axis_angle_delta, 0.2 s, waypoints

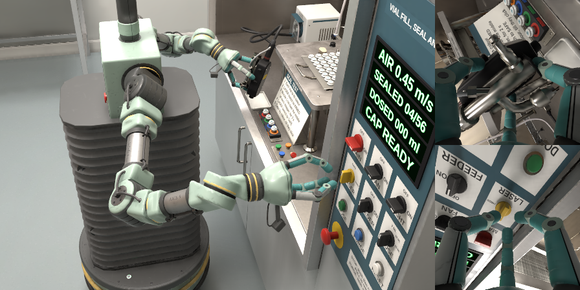R 386 -724 366, 100 -1 -2, 1 100 -3, 23, tips 0 -20 146, 16 11 146, -17 10 146. L 459 85 133, 66 -65 -39, -41 12 -90, 72, tips 0 47 146, 39 -23 146, -38 -14 146. Base. Camera -28 -1459 1093, 18 76 -62, 98 -22 1

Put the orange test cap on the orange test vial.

right position: -2.1 2.6 -2.7; rotation: 0.41 0.90 -0.16 8.0; gripper: 2.4; thumb: 0.0 0.0 0.0; index: 0.1 -0.1 0.0; middle: -0.1 0.1 0.0
left position: -0.1 4.4 0.1; rotation: -0.05 0.71 0.71 8.2; gripper: 5.7; thumb: -0.1 -0.6 -0.1; index: -3.3 1.1 -1.1; middle: 3.7 -0.3 -1.1
base: 0.0 0.0 0.0
